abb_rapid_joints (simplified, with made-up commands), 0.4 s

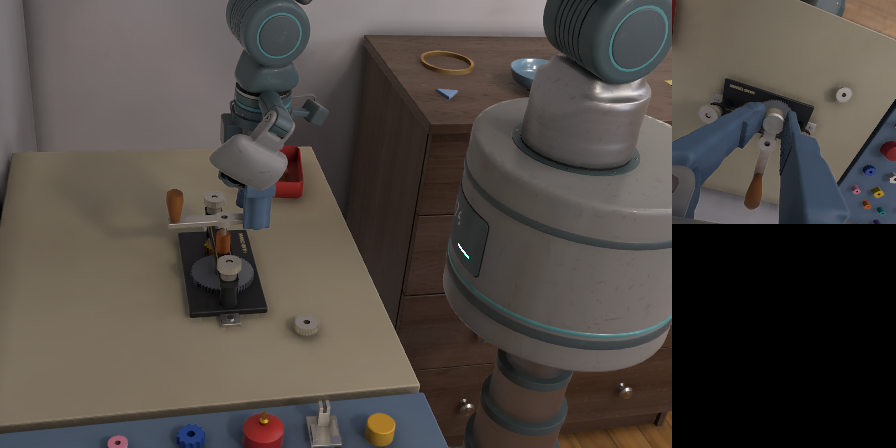R joints -14 31 122 -3 27 8, 468 101 105, 0 -3 -100, -14 99 -3, 25. Torso joints 257. Base. Camera 523 991 652, -15 -84 -52, -99 11 10
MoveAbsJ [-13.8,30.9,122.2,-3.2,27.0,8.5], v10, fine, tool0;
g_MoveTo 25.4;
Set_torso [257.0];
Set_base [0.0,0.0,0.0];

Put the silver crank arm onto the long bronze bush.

MoveAbsJ [-15.3,32.0,122.0,-8.8,26.4,15.0], v60, fine, tool0;
g_MoveTo 12.8;
